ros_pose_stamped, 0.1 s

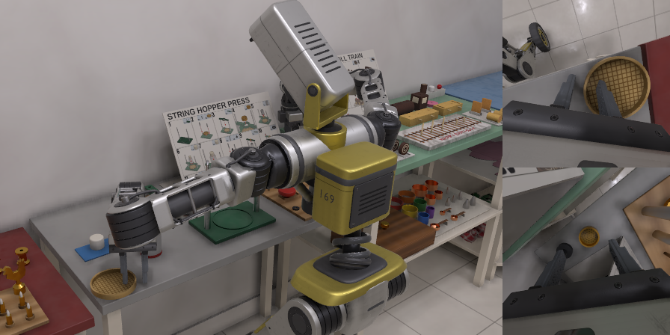R 540 -362 98, -1 -8 -100, -91 41 -2, 72. L 226 426 19, -23 13 -97, 50 87 0, 36. Base. Camera -841 935 854, 71 -57 -42, -62 -79 3
right_pose: {position: {x: 0.5401, y: -0.3623, z: 0.0980}, orientation: {x: 0.543, y: -0.839, z: 0.030, w: 0.024}}
right_gripper: {position: 0.0724}
left_pose: {position: {x: 0.2259, y: 0.4255, z: 0.0188}, orientation: {x: -0.257, y: -0.957, z: -0.032, w: 0.127}}
left_gripper: {position: 0.0360}
base: {forward: 0.0000, left: 0.0000, turn_left: 0.000}

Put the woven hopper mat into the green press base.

right_pose: {position: {x: 0.5400, y: -0.3614, z: 0.0600}, orientation: {x: 0.425, y: -0.905, z: 0.008, w: 0.007}}
left_pose: {position: {x: 0.2258, y: 0.4256, z: 0.0188}, orientation: {x: -0.257, y: -0.957, z: -0.032, w: 0.127}}
base: {forward: -0.0001, left: 0.0000, turn_left: 0.000}
